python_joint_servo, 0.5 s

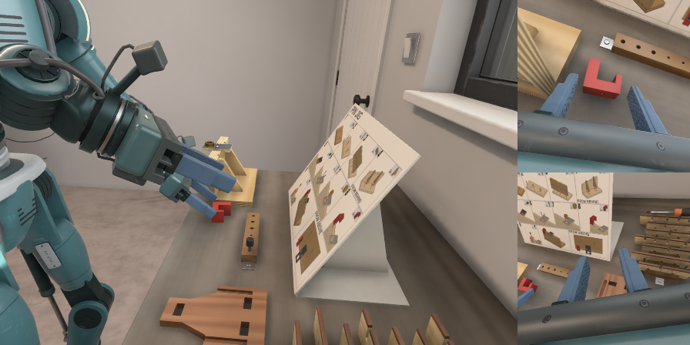R joints 38 83 -51 131 34 -35 -129, 478 -270 1084, 81 29 -51, 34 -94 1, 39. L joints 29 22 -74 109 -15 -84 79, 440 47 878, 77 3 -64, 4 -100 0, 66. Torso joints 485. Base. Camera 504 -651 1240, 6 93 -37, 100 -5 5
right.servo_j([0.660, 1.452, -0.893, 2.293, 0.598, -0.612, -2.245])
right.gripper.move(0.039)
left.servo_j([0.500, 0.389, -1.300, 1.898, -0.268, -1.464, 1.372])
left.gripper.move(0.066)
torso.move(0.485)
base.move(0.000, 0.000, 0.000)

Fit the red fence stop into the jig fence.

right.servo_j([0.659, 1.451, -0.893, 2.292, 0.596, -0.612, -2.245])
left.servo_j([0.522, 0.386, -1.304, 1.813, -0.252, -1.390, 1.394])
